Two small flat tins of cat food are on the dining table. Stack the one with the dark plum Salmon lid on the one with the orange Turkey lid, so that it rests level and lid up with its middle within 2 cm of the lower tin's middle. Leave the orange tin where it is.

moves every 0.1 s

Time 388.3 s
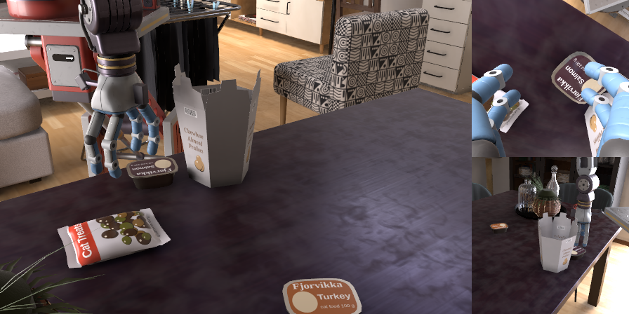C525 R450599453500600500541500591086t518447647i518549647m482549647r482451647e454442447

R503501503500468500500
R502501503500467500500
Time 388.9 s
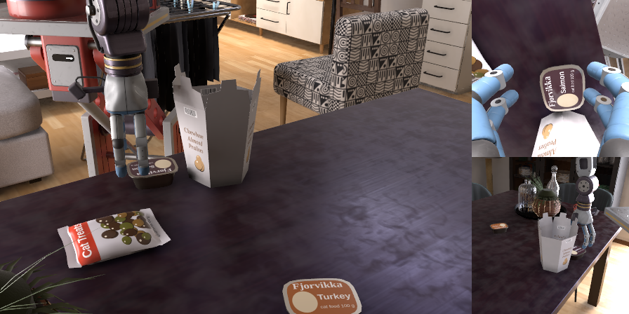C525 R452600456500600500477500597087t518449647i518552647m482552647r482448647e457443449

R512515515500486500500
R510524513
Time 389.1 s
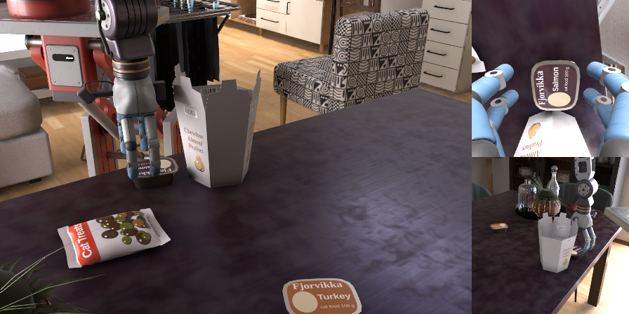C525 R454602458500600500469500595087t518449647i518552647m482552647r482448647e461445450

R506526507
R502520502
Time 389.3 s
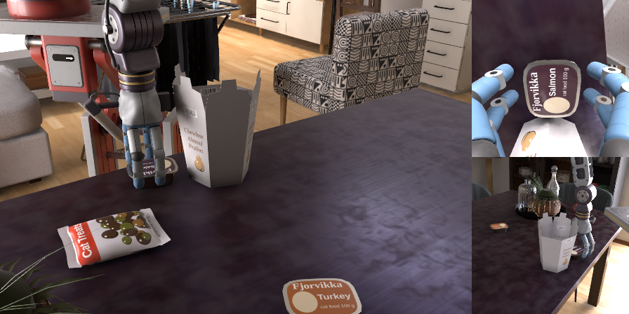C525 R456609460500600500469500595087t518449647i518552647m482552647r482448647e465452449

R500511500
R500504500
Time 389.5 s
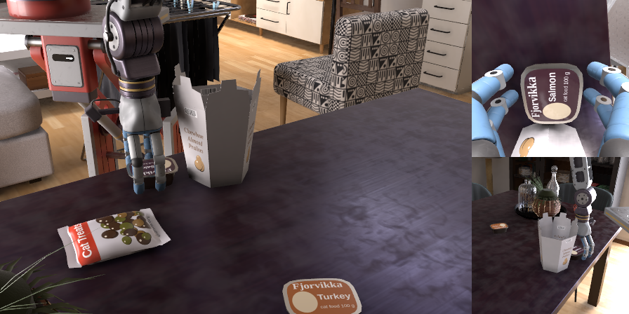C525 R456611460500600500469500595087t518449647i518552647m482552647r482448647e466455448

hold
hold
R502500502t500503500i500497500m500497500r500503500
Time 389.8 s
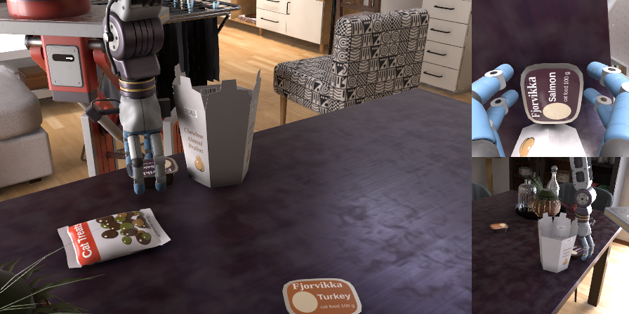C525 R456611460500600500469500595087t518449647i518552647m482552647r482448647e466455448

R505500503t500506500i500491500m500491500r500509500
Rt500501500i500499500m500499500r500501500
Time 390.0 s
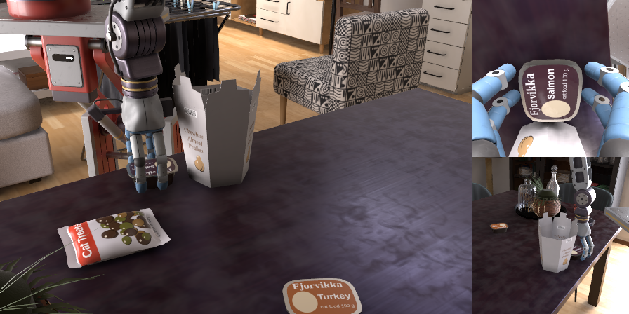C525 R457611461500600500469500595079t518452647i518547647m482547647r482453647e467455449

Rt500501500i500496500m500496500r500504500
Rt500499500i500502500m500502500r500498500
hold
